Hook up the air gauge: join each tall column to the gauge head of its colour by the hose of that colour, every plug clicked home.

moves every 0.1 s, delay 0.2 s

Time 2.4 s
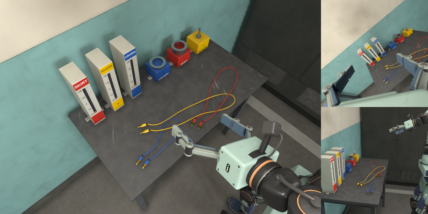C558 R522620314456544578589528535138e635581290

hold
B504499499
B515497495
B529493490
B542490486
B551488484
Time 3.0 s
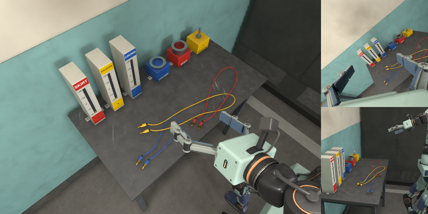C558 R519620320457544579590528533138e632581295

B556487482
B558486481
B555486481
B548488484
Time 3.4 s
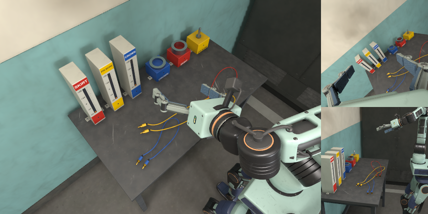C558 R508620347461544581592528528138e620581315

B537491488
B524495492
B510498496
hold
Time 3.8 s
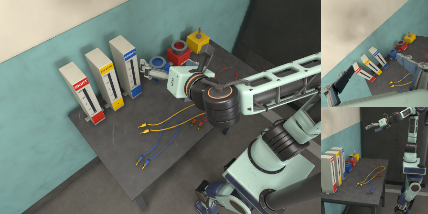C558 R501620367465544582593528525138e612581331

hold
R502502504499502502460 B501500500
R504506511498504504460
R510513522497508508460
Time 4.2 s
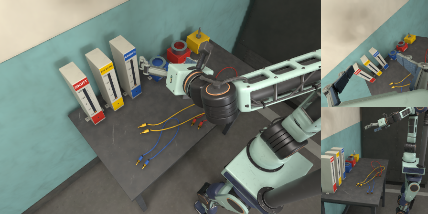C558 R502621367465544583593530523137e612581331

R518519530495513512460
R523523534494516515460
R524525536494516515460
R526526535494516516460
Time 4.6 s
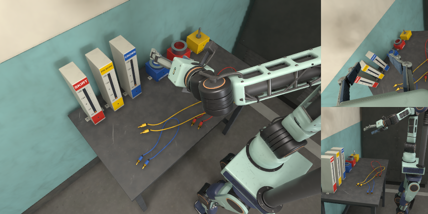C558 R508628380472544585589546505086e614582332

R528526533494517516460
R529527530493517516469e507502503
R529527528494516516500e508502504
R529527526495516517500
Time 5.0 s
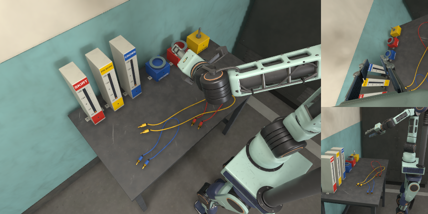C558 R521640394483547587573565479028e618582332

R531528526494517517500
R528528524494517517500
R528530523494517518500
R526530521494517518500
